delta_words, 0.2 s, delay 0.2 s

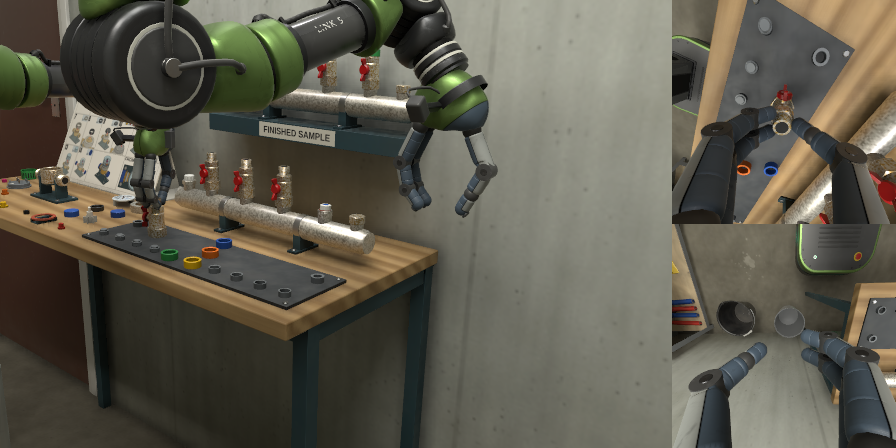R 135 180 751, -1 100 0, -84 0 54, 37, tips 0 -28 146, 12 27 147, -12 27 147. L -336 300 1188, 0 100 0, 29 0 96, 16, tips 0 17 145, 12 -17 147, -12 -16 147. Base. Camera 375, 1 28 96, 100 -3 0

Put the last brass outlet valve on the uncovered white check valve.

R right 0 tipaway 0t500500500i500500500m500500500 L close 16t500495499i500505498m500506499 B500500500
